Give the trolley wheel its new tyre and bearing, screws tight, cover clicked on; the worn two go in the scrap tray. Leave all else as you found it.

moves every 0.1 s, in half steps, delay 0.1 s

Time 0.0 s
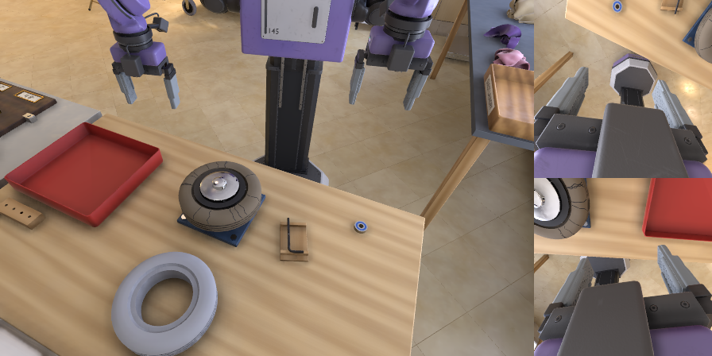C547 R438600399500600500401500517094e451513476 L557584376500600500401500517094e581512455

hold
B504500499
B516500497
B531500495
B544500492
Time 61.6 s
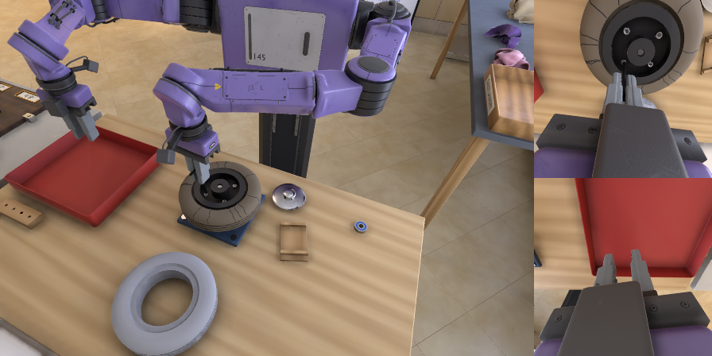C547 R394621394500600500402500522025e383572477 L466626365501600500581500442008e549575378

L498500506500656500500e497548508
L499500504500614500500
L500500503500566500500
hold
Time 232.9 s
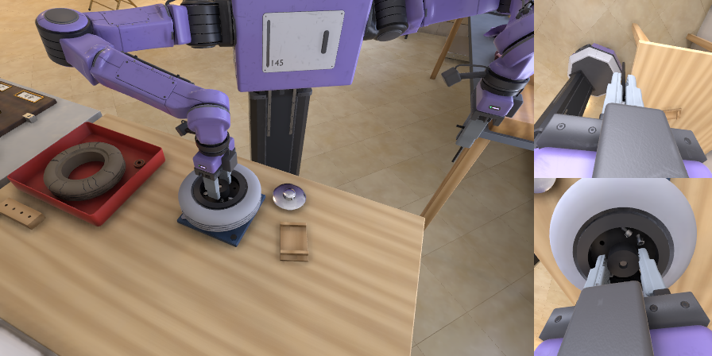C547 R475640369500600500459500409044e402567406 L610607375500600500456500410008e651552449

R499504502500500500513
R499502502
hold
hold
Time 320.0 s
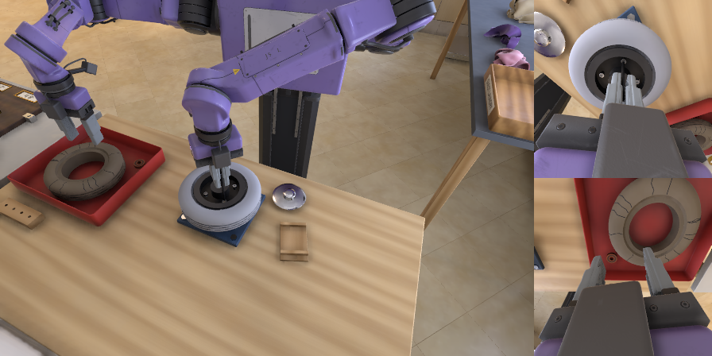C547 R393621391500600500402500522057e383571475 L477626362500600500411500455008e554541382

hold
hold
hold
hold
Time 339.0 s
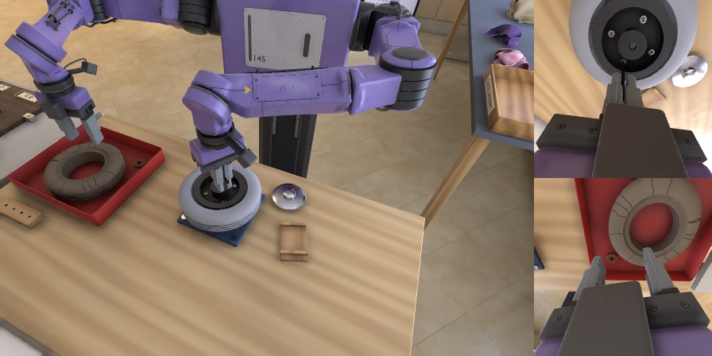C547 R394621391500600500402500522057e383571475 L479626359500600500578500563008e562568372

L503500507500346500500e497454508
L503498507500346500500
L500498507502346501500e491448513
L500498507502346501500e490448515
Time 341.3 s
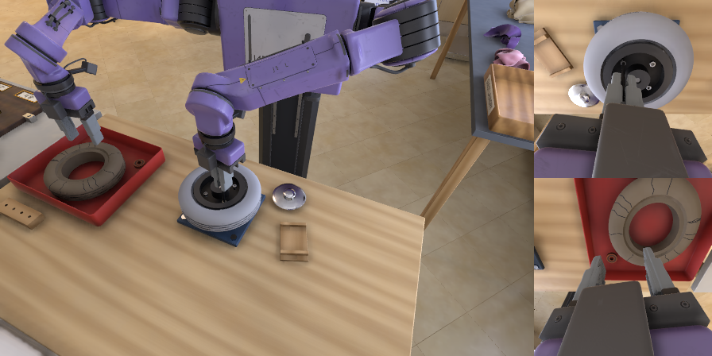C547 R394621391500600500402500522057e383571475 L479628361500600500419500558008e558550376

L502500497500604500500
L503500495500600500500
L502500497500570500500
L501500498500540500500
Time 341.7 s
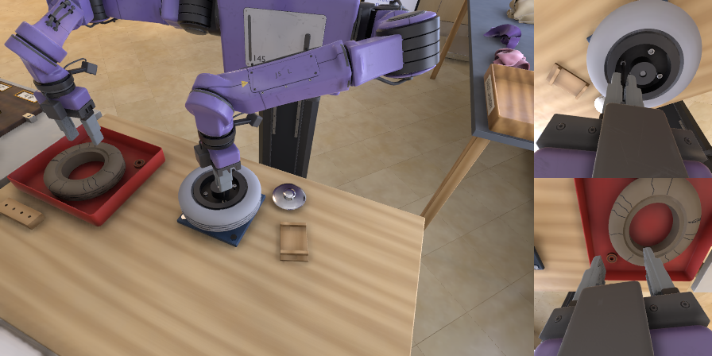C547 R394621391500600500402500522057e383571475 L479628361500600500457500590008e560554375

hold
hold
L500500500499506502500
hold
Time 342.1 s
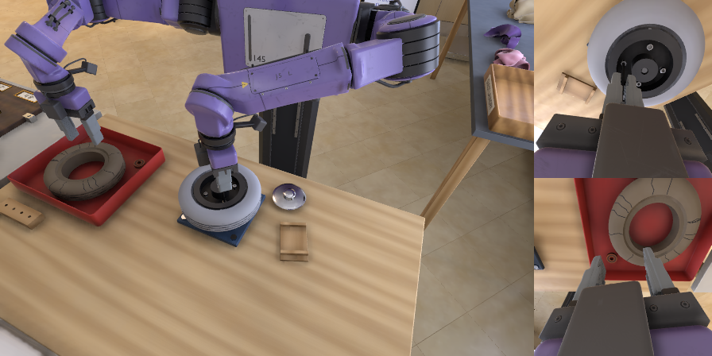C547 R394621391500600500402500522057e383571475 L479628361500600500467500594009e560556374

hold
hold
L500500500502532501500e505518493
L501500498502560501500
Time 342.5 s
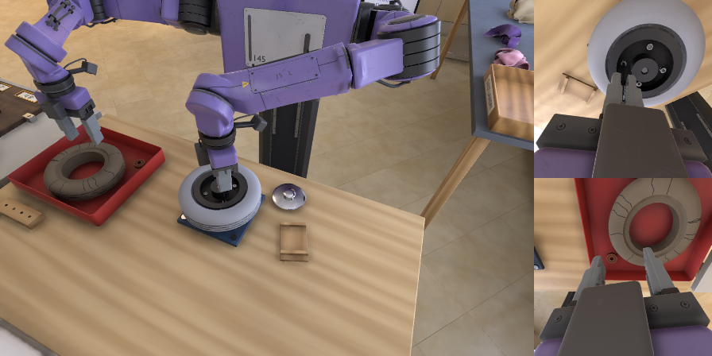C547 R394621391500600500402500522057e383571475 L479628361500600500468500595009e560556374

L500500497502582501500e507534490
L500500497502586501500
L501500498500566500500
hold
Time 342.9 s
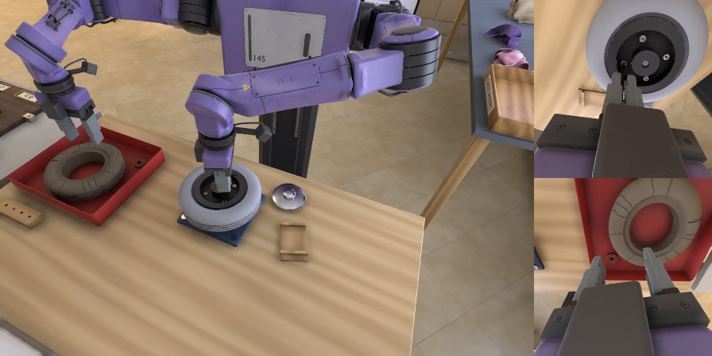C547 R394621391500600500402500522057e383571475 L479628360500600500507500600009e561559373

hold
L500500500502510501500
hold
hold
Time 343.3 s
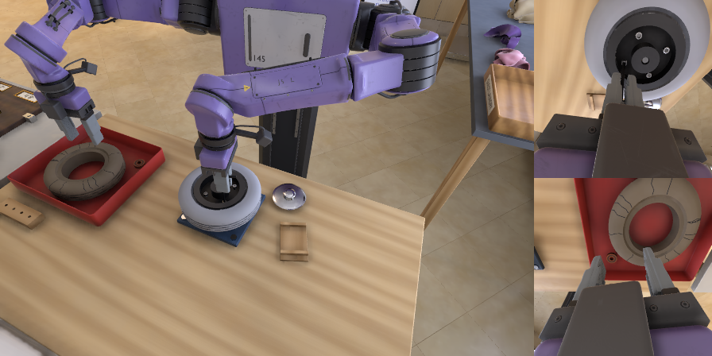C547 R394621391500600500402500522057e383571475 L479628360500600499517501599009e561561373

hold
L500500503502480501500e500498500
L499496504502460501500
L499482504502460501500
L500466503502466501500e501474506
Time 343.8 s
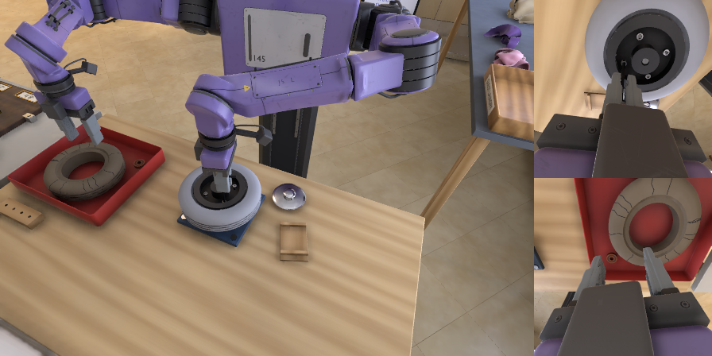C547 R394621391500600500402500522057e383571475 L479628360500600500509500600009e561560373

L500458503500446500500e499464509
L501460506500416500500e493454513
L494472518501390498500e486446520
L488484533501376498500e478444524
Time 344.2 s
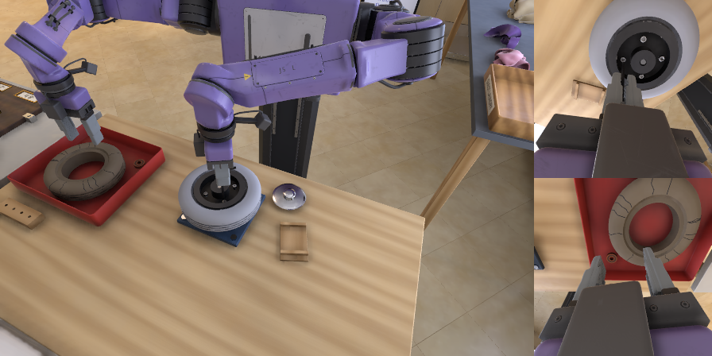C547 R394621391500600500402500522057e383571475 L479623361499600500481500598008e561555374

L479492554501372498500e468440531
L472498571500370500500e462438536
L469498578500370500500e457438543
L470502577500370500500e453440548
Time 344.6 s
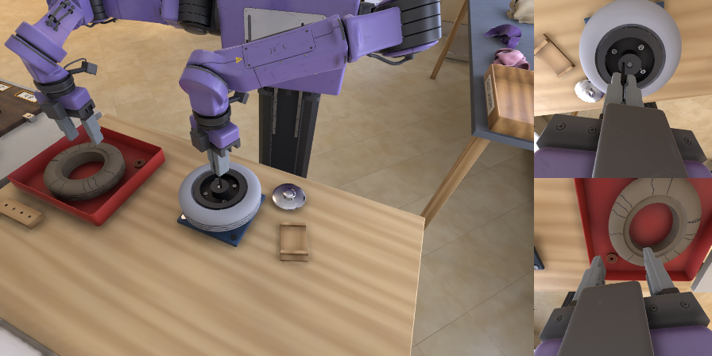C547 R394621391500600500402500522057e383571475 L476621368500600500423500564008e557546378

L476508557500370500500e456448547
L483516534500370500500e460456545
L490522515500370500500e463464542
L492524504500376500500e465472539
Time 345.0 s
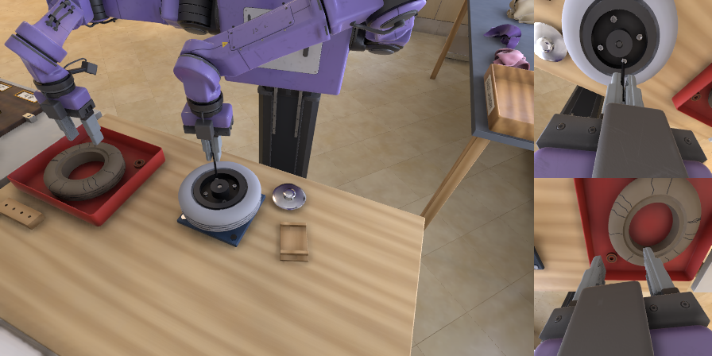C547 R393621391500600500402500522057e383571475 L472622378500600500400500499008e550537386

L496518499500408500500
hold
hold
hold
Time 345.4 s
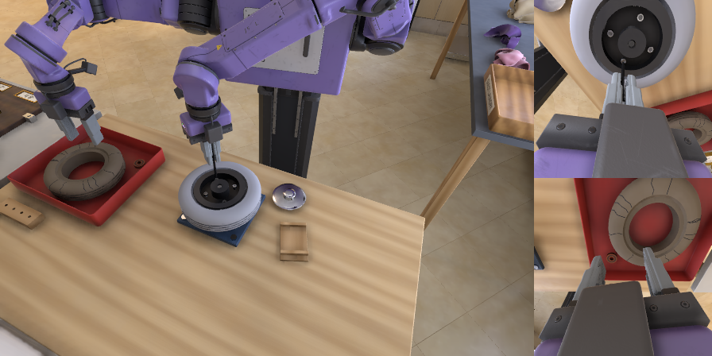C547 R393621391500600500402500522057e383571475 L471625378500600500415500447008e545533391

hold
hold
L501502498
L503504500
L503508500
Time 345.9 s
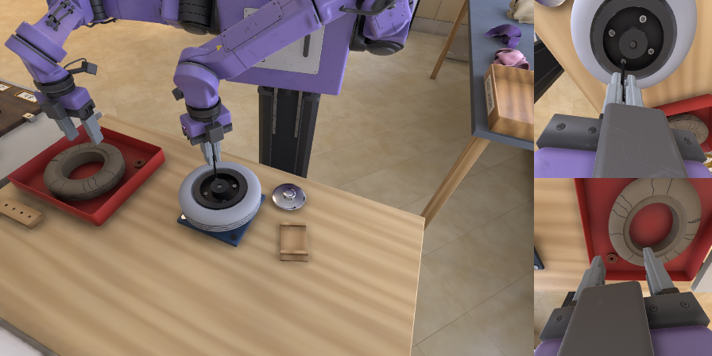C547 R394621391500600500402500522057e383571475 L471625378500600500417500444008e545533391

L503512500
L500510500
hold
hold
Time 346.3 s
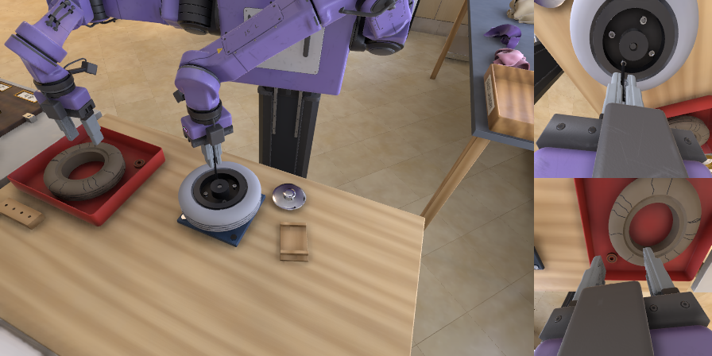C547 R394621391500600500402500522057e383571475 L471627378500600500417500445008e545534391

hold
L500504500500468500500
L498504499500438500500e486486520
L500504497500414500500
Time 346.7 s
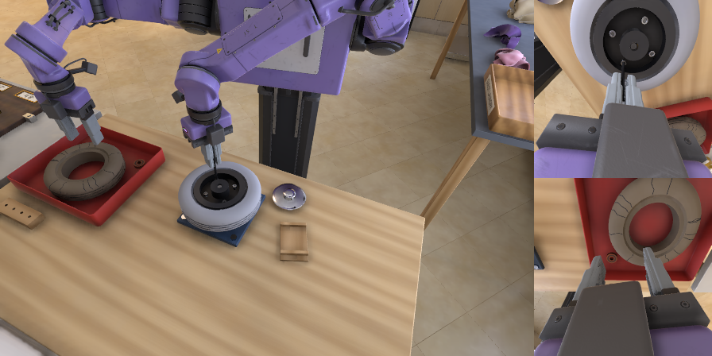C547 R394621391500600500402500522057e383571475 L471627378500600500421500439008e545533391

L498504496500410500500
L501504496500432500500
hold
hold
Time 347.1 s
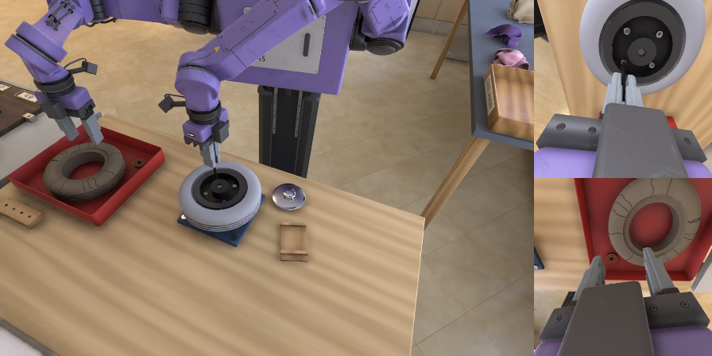C547 R394621391500600500402500522057e383571475 L471627378500600501453500412008e542530395

hold
hold
hold
L502496501
L502490501498506499500
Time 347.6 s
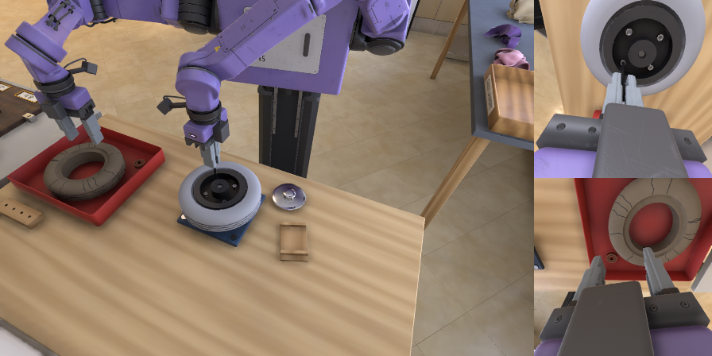C547 R394621391500600500402500522057e383571475 L471627378499600500457500410008e541530396

L502488501500538500500e513506485
L502490504500576500500e524516470
L503496502500604500500e529528457
L503498502500618500500
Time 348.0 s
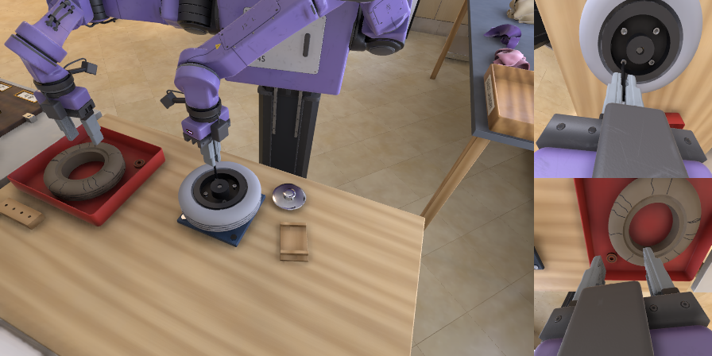C547 R393621391500600500402500522057e383571475 L471625378500600500437500422008e543530395

L504500501500624500500
L504500501500620500500e527536458
L504500501500588500500
L503500500500552500500
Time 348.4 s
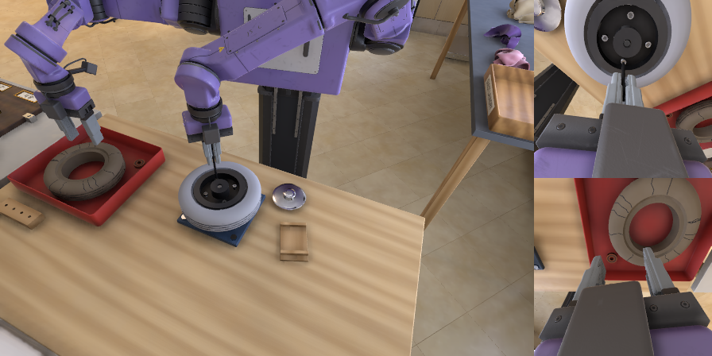C547 R394621391500600500402500522057e383571475 L472625378500600500403500476008e547535388

L502500501
hold
hold
hold
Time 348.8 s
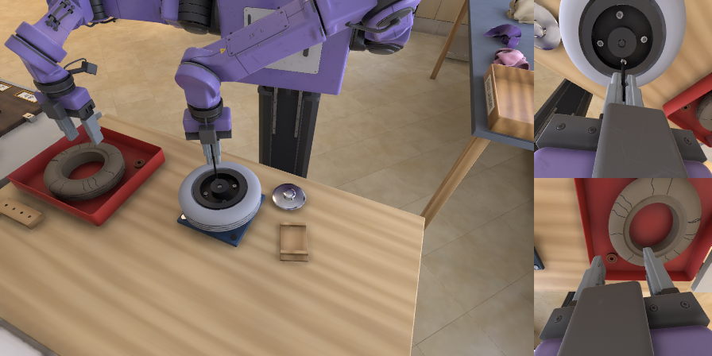C547 R394621391500600500402500522057e383571475 L472625378500600500400500491008e549537386

hold
L500506500
L500512500
L500514500
hold
L500504500
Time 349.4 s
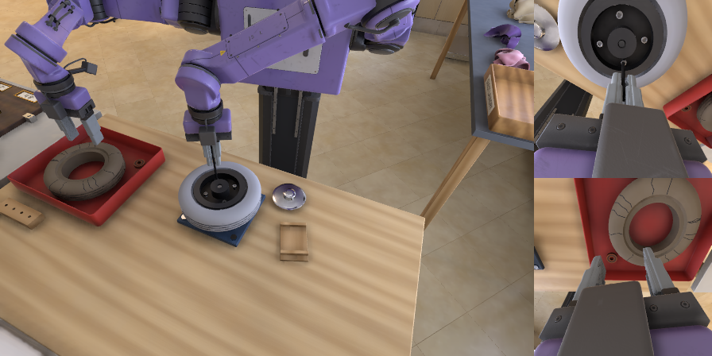C547 R394621391500600500402500522057e383571475 L472627378500600500400500491008e548538386

hold
hold
L498504499500470500500
L498504499500440500500e487486518
L498504499500416500500
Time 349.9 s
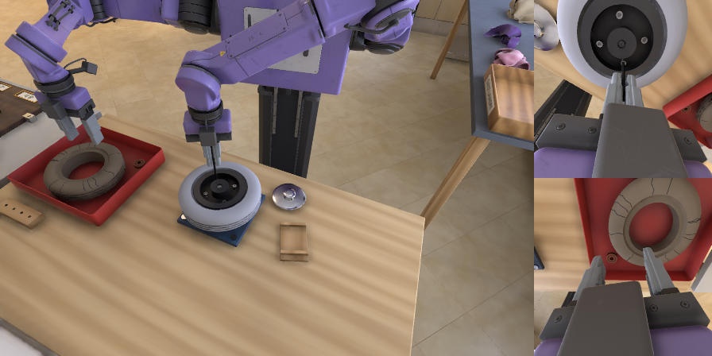C547 R394621391500600500402500522057e383571475 L472627378500600500401500489008e548538386

L498504499500410500500
L498504499500432500500
L500504497
L500502497500482500500
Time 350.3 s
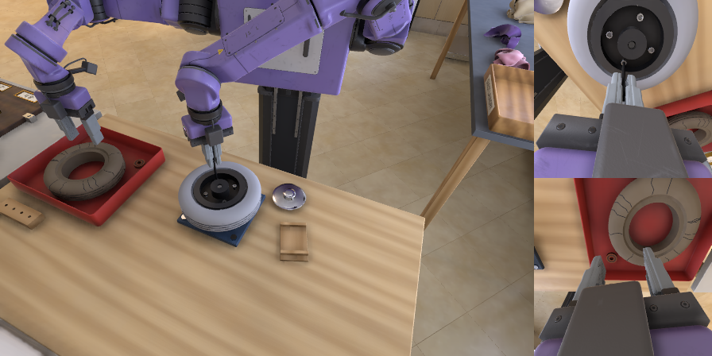C547 R393621391500600500402500522057e383571475 L471627378500600500415500448008e545534390

hold
hold
L500500500
L500500500498506499500e503504495
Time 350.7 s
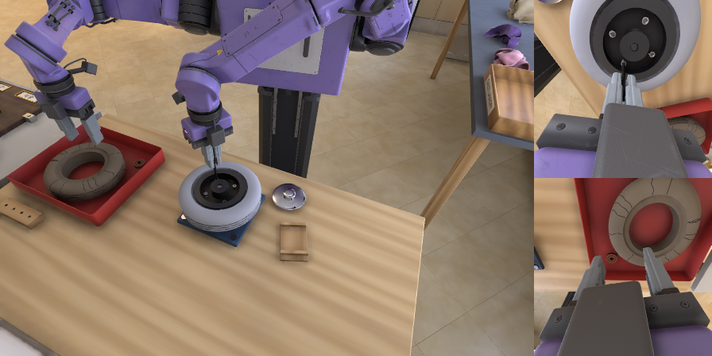C547 R394621391500600500402500522057e383571475 L471627378500600501419500442008e545534391

L502500501498546499500e512516479
L503498502500590500500
L506500502500626500500
L507500500502642501500e533546454
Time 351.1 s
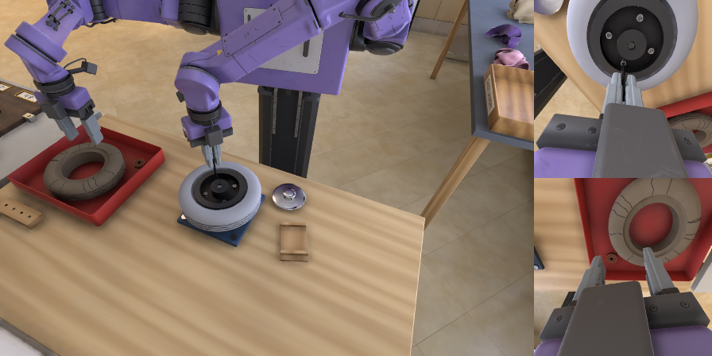C547 R393621391500600500402500522057e383571475 L471627378500600500409500458008e546535389

L507500500500648500500
L506500499500650500500e531558456
L505500496500652500500
L505500496500652500500e526560464
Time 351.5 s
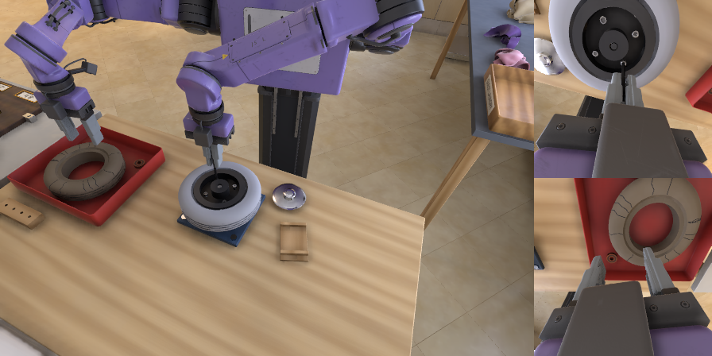C547 R394621391500600500402500522057e383571475 L472627378500600500406500535008e551542382

L503500495500652500500
L503500495500652500500e521564471
L502500494500652500500
L502500494500652500500e514564478
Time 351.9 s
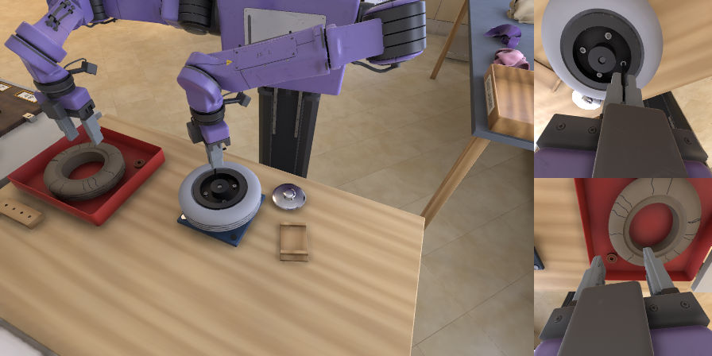C547 R394621391500600500402500522057e383571475 L473627378500600500462500593008e554552377

L500500493500652500500
L499500494500652500500e508560486
L496500495499652502500
L495500497500652503500e501560491
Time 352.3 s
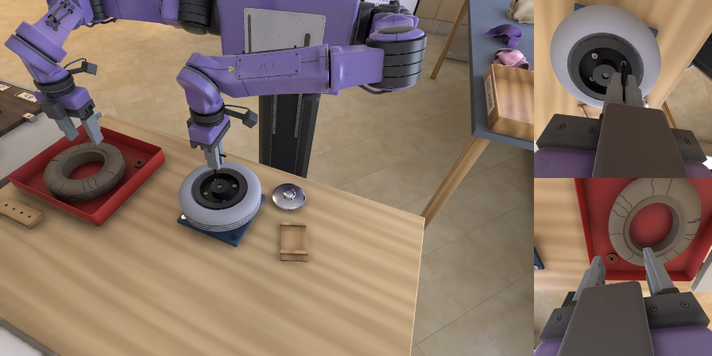C547 R394621391500600500402500522057e383571475 L473627377500600500543500590008e556561374

L495500497500652500500
L495500497500652500500e498560496
L496502499500652500500
L494502501502652501500e494558501
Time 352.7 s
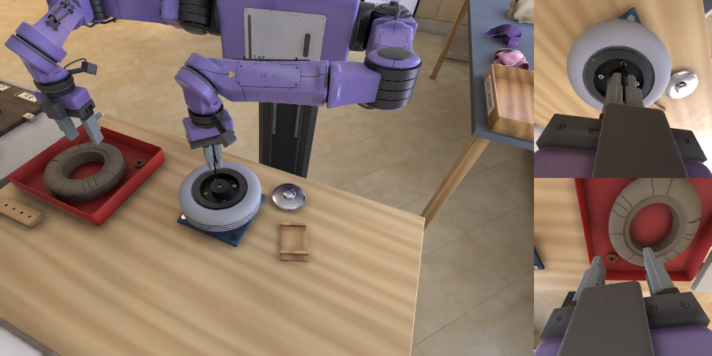C547 R394621391500600500402500522057e383571475 L472627376500600500595500530008e556570373

L496502502500652500500e495560504
L495502504500654500500
L495500504500654500500e493552507
L497500505502652501500
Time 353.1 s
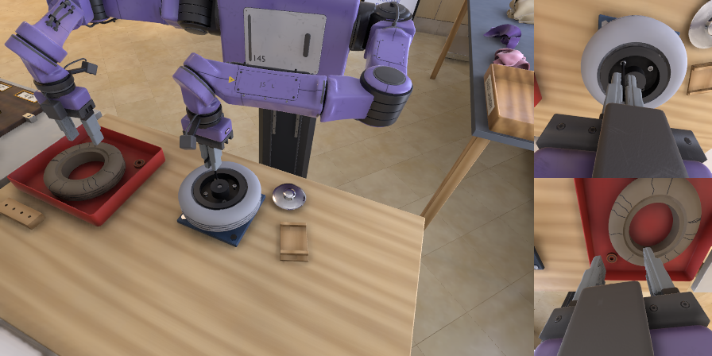C547 R394621391500600500402500522057e383571475 L471627376500600500586500450008e555579373

L497500505502652501500e493552510
L498500506502644501500
L499494504499606502500e491534509
L500488503500554500500
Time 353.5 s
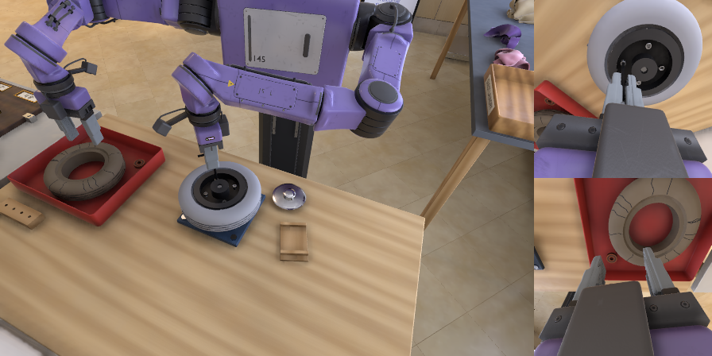C547 R394621391500600500402500522057e383571475 L471627377500600500522500402008e553586375

L500486500500478500500
L501490498500412500500e506464492
L502496497500368500500e510454490
L503498495500348500500e511454491
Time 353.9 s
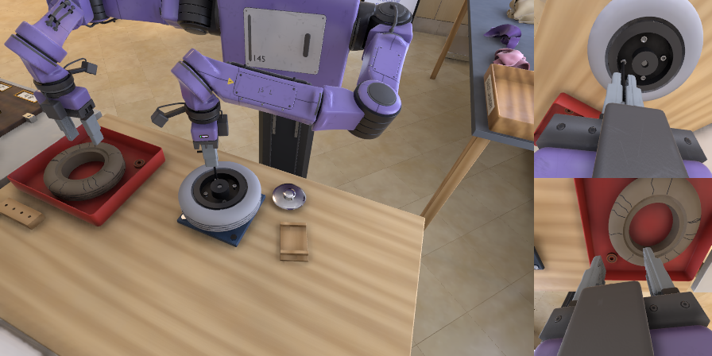C547 R394621391500600500402500522057e383571475 L471626377500600500516500401008e553585374

L505498493500340500500
L506498495500338500500e510442493
L507500497500336500500e511440495
L506500499500336500500e511442498
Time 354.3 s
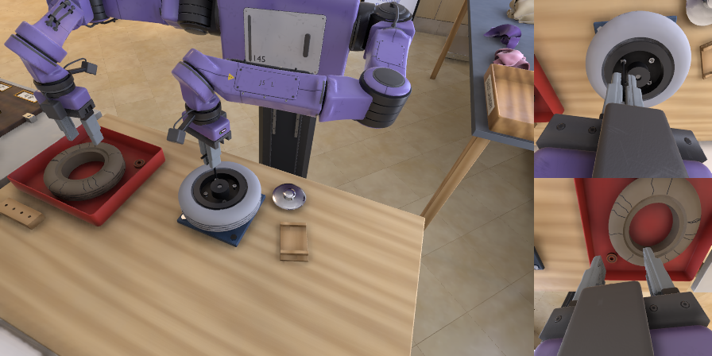C547 R394621391500600500402500522057e383571475 L471626376500600500584500446008e555577373

L507500500500336500500
L507498500500336500500e505438503
L506498502500336500500e504442505
L505498503502336501500
